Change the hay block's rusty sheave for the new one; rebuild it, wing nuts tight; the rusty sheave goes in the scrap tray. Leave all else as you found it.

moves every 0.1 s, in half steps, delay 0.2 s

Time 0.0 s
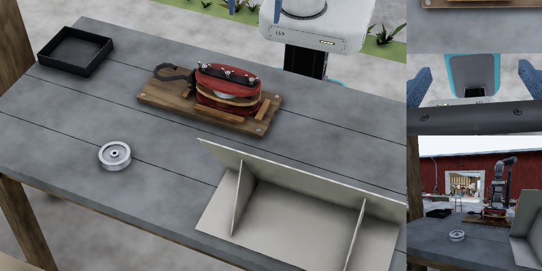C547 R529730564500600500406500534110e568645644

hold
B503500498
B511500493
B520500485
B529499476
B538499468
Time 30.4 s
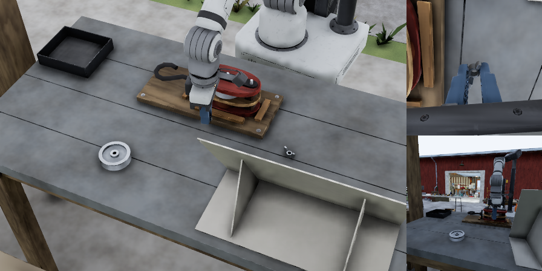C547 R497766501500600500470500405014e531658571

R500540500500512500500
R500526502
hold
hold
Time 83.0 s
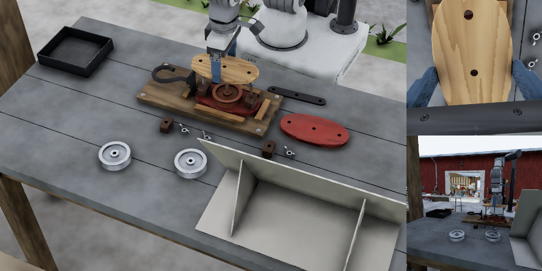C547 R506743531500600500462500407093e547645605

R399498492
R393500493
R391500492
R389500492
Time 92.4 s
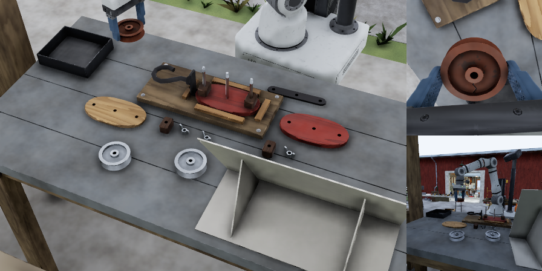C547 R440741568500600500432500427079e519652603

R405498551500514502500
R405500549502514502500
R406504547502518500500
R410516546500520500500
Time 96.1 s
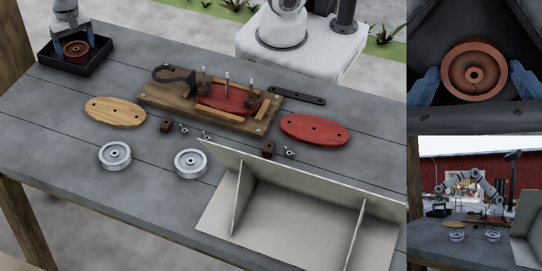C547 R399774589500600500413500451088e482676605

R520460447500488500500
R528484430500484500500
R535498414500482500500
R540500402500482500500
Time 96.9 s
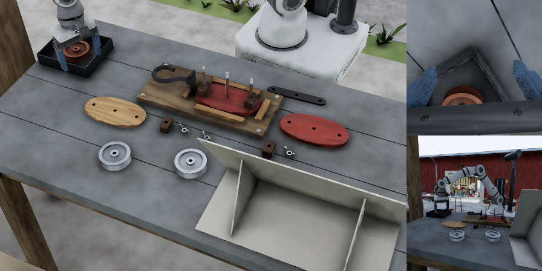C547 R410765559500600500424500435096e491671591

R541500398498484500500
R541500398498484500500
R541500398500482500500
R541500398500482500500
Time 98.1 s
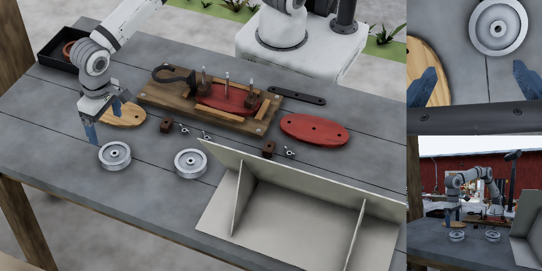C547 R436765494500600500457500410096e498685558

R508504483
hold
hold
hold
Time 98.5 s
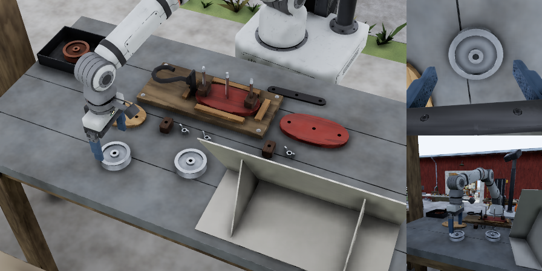C547 R439767487500600501459501409096e499688555

hold
hold
R502510498
R503522497
R503534495
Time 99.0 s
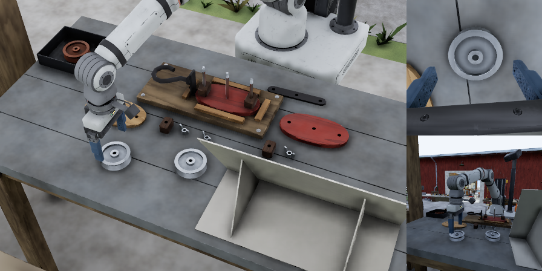C547 R439767487500600500459500409096e498688555

R503540495
R502538498
R502528500
R502514500
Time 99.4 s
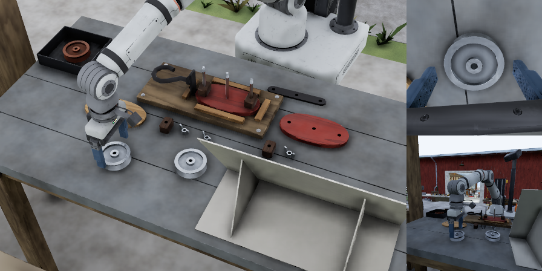C547 R440774486500600500459500409096e498690554

hold
hold
R500498500498500500471
hold
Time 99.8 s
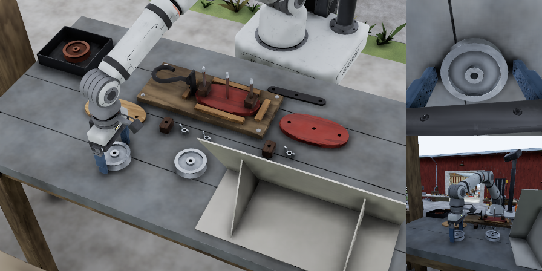C547 R440777486500600500459500409096e498691553

R500498502500500500500
hold
R500500500
hold
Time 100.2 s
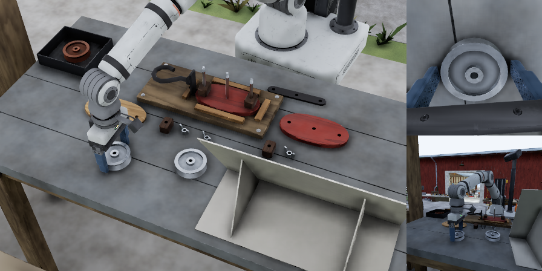C547 R440777486500600500459500409081e498691554

hold
hold
R500486500
R500470500
R500440500
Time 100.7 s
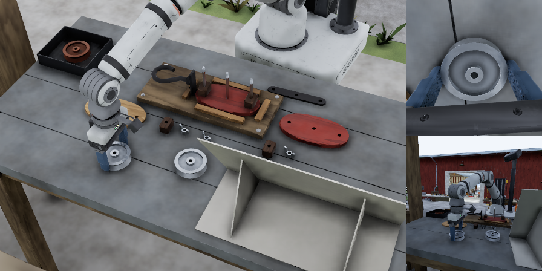C547 R440777486500600500459500409079e498691554

R502420502
R505412505
R510412508
R523416515500498500500
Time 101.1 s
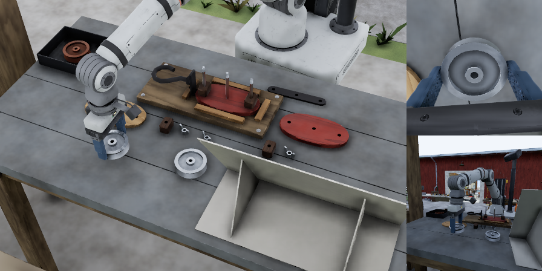C547 R440762486500600500459500409079e500686556

R534422522
R550434532
R565448541
R577466550500498500500
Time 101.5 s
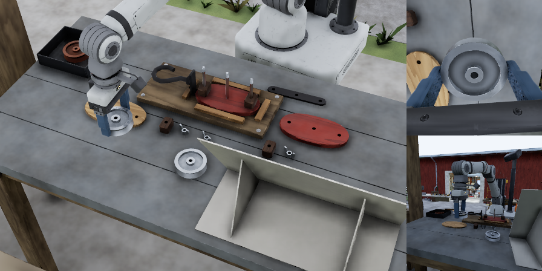C547 R447746491500600500459500409079e507675562

R584480555
R590490559
R590494559
R590496559502498498500
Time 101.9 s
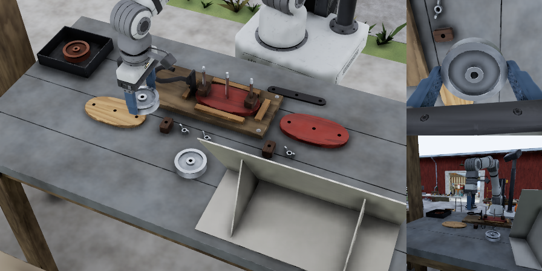C547 R465741502500600499460499408079e520660574

R590496559
R590496557500498500500
R590496559
R588498558
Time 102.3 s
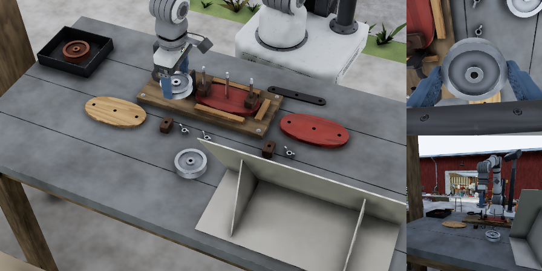C547 R485741515500600500461500408079e534651588

R588498556
R583502553500498498500
R575508549
R550514532
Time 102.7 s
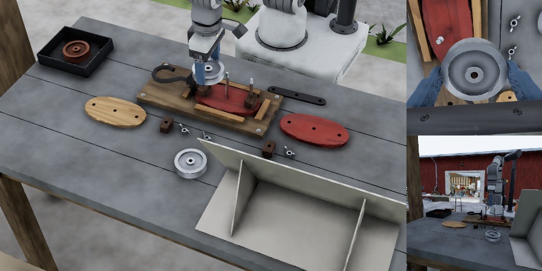C547 R503742527500600499462499408079e545646602

R525516516
R509512506
hold
hold
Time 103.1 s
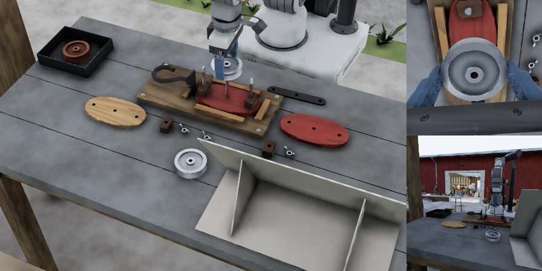C547 R511745531500600500462500407079e548645606

hold
R500500500
R500502500
R500506500
R500508500
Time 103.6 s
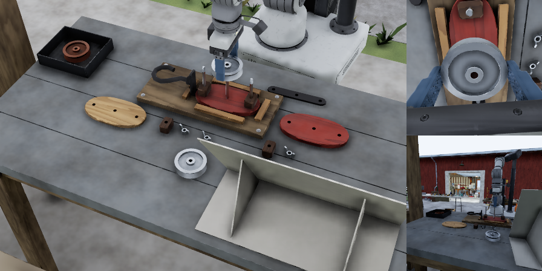C547 R511746532500600500462500407079e548645606

R500508500
R500506500
R500502500
hold
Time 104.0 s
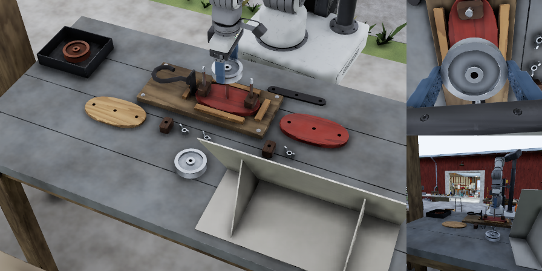C547 R511748531500600500462500407079e548645605

R500498500
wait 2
R500504500
R500512500
R500514500
R500512500
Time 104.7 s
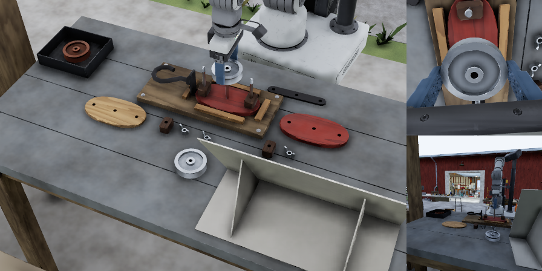C547 R511749531500600500462500407079e547645604

R500506500
hold
hold
R500510502
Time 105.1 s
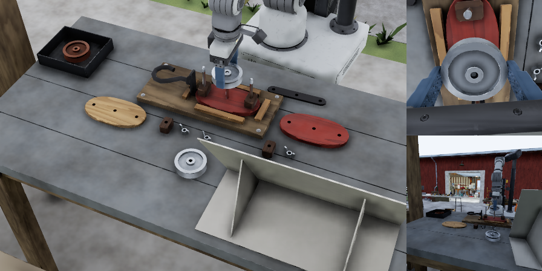C547 R511752531500600500462500407079e547646603

R500526500
R500540500
R502548500
R500550500
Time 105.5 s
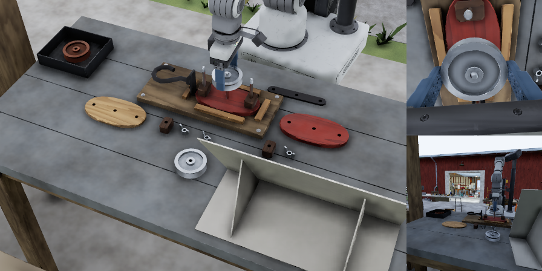C547 R511756531500600500462500407079e545646600

R500548500
R500538500
R500524500
R500510500
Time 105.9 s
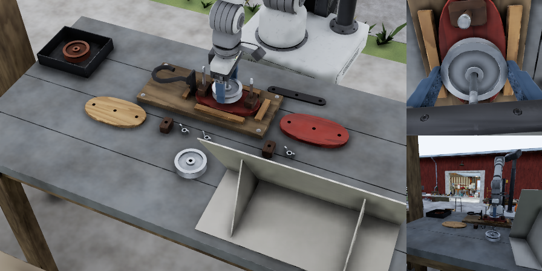C547 R511767531500600500462500407079e542648594

hold
hold
R500500500500500500515
hold
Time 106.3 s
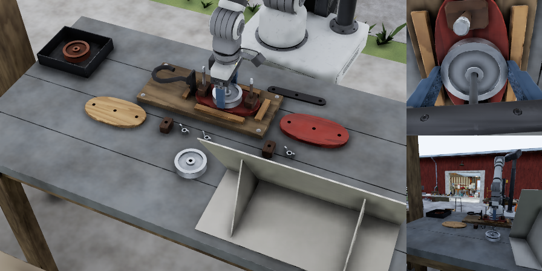C547 R511769531500600500462500407079e542648593

hold
hold
hold
R500498500
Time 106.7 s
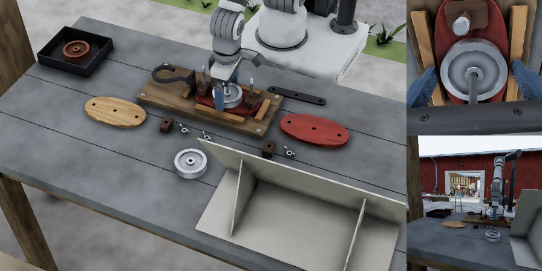C547 R511769531500600500462500407094e542648593

hold
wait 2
R500486500
R500466500
R502442502
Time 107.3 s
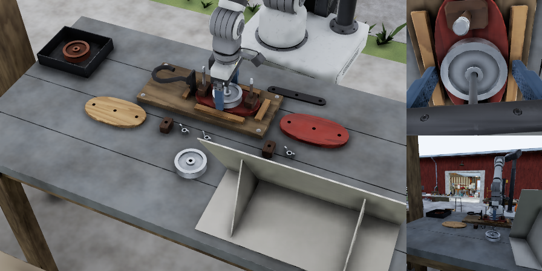C547 R511768531500600500462500407094e542648594

R500422500
R500412500
R492414500500500500516
R464434498
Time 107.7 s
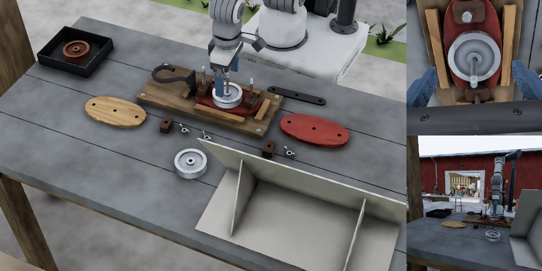C547 R511752531500600500462500407094e547646603

R431460495
R406482492
R395494493
R391500494
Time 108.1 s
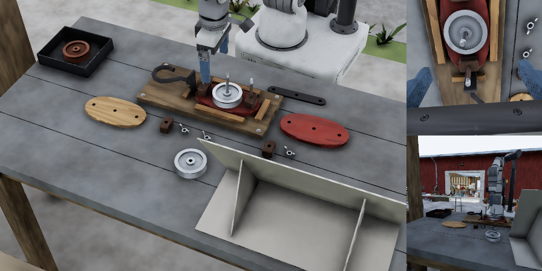C547 R498742530501600500462500407110e544646602

R389502492
R389502492
R389502492
R389502494
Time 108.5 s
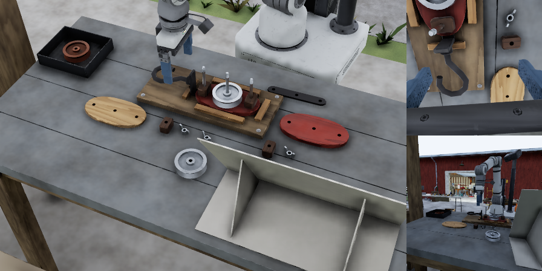C547 R474742529501600500462500407110e532650593

R389506492
R395518493
R401534493
R417554494
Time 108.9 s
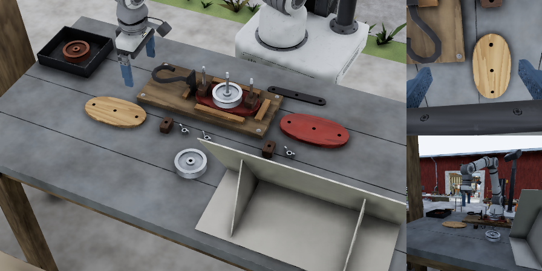C547 R450744528501600500462500407110e517657586

R435572496
R460584497
R478586497
R490568498
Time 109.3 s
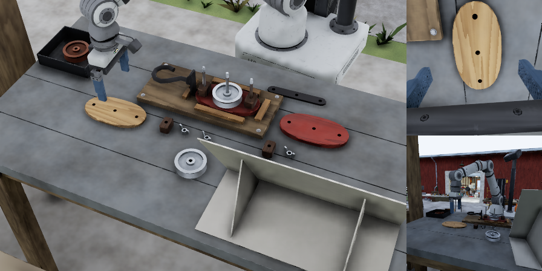C547 R436758527501600500462500407110e504666580

R498544500
R500520500
hold
hold
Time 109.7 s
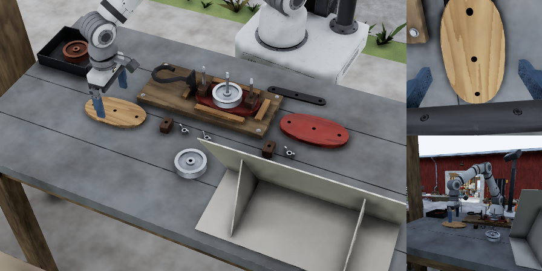C547 R435769527500600500462500407110e501669578

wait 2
R502508500
R502518500
R500532500
R500540500
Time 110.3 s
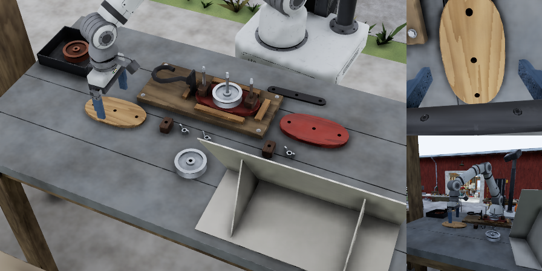C547 R435770526500600499462500407110e500669577

R500536500
R500524500
R500510500
hold
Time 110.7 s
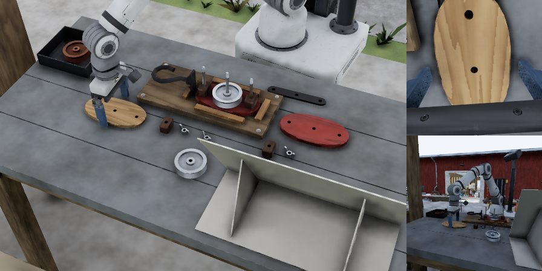C547 R435778526500600500462500407110e498672576

hold
R500500500500500500471
hold
hold
hold
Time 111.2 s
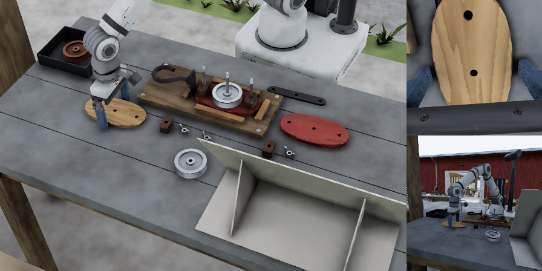C547 R435779526500600500462500407108e498672575

hold
hold
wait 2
R502484500
R502466502
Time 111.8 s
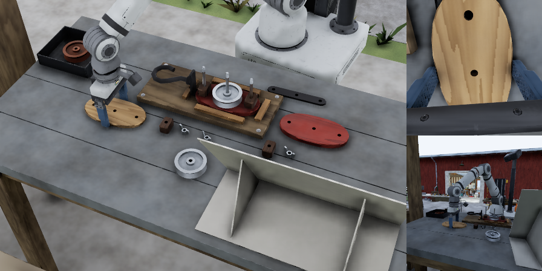C547 R435779526500600500462500407093e498672575

R500442502
R500424500
R506414499
R516412501
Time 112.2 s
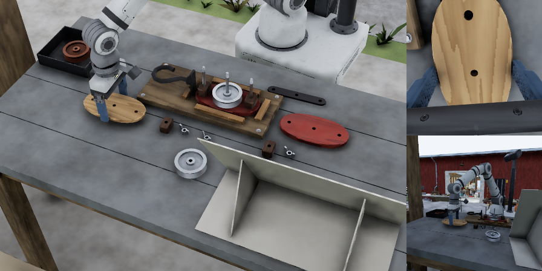C547 R435770527500600499462500407093e502668578

R530416503
R544426504
R565440504
R583452506
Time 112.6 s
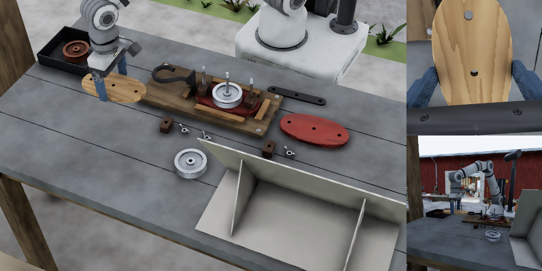C547 R440752527500600499462499407093e510661583

R597470507
R605486509
R607496507
R609498508
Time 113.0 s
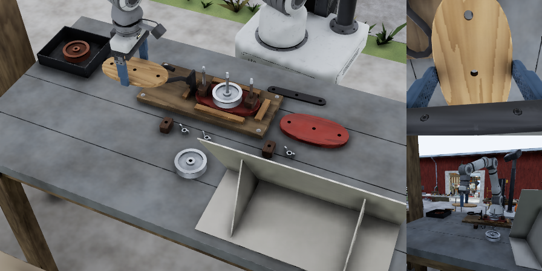C547 R458743528500600499462499407093e524653589

R609498508
R609498508
R607498507
R607500507
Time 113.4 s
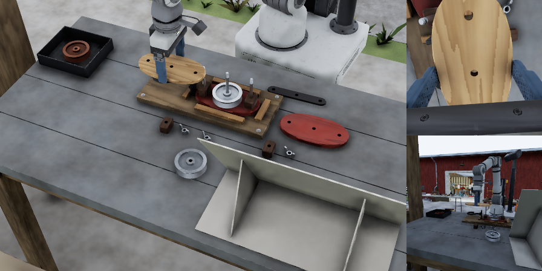C547 R482743530500600500462499407093e538648597

R603504506
R591510506
R563516504
R533520501
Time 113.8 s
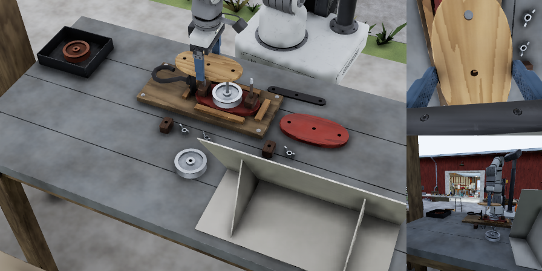C547 R504743531500600500462499407093e547645605

R512514501
hold
hold
hold
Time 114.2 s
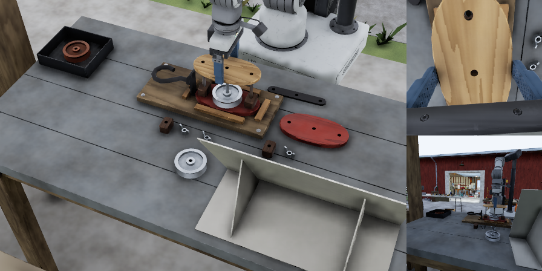C547 R511747532500600500462500407093e548645605

R498502500
R500504500
R500508500
R500508500
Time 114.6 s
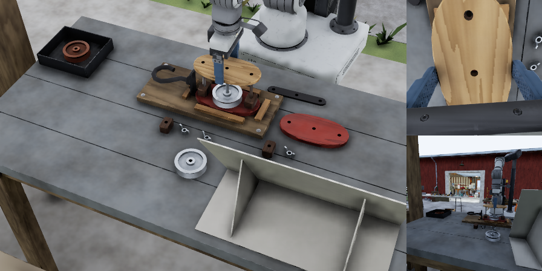C547 R511747532500600500462500407093e548645605

R500510500
R500508500
hold
R500500500
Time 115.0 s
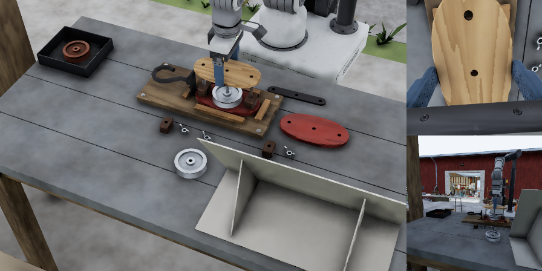C547 R511749531500600500462500407093e547645604

R500500500
hold
R500500500
R500506500
R502514500
R502516500
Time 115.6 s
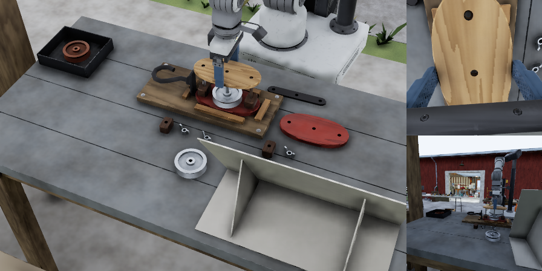C547 R511750531500600500462500407093e547645604

R500514500
R500508500
hold
hold
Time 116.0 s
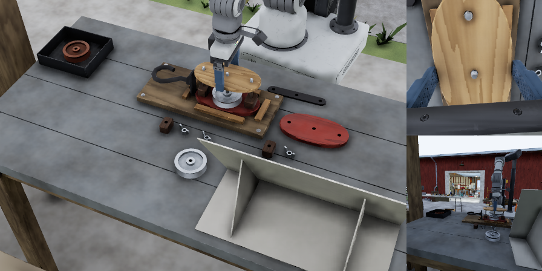C547 R511753531500600500462500407093e546646602

hold
R500512500
R500526500
R500540500
R500546500
